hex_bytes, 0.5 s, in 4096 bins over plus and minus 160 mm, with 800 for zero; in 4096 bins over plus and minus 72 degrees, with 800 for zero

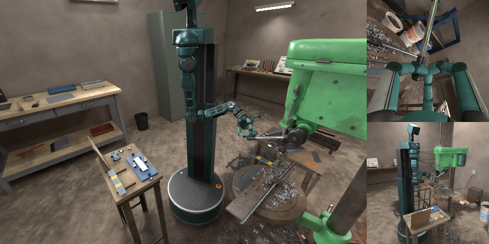R 343 504 751, -4 20 -98, -87 -48 -6, 0, tips 0 -7 135, 5 3 135, -6 4 135. Base. Camera 1503, -2 47 88, 100 4 0

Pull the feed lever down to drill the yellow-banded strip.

7477318A1800800800FFF8007398A18E688990D71B885903800800800
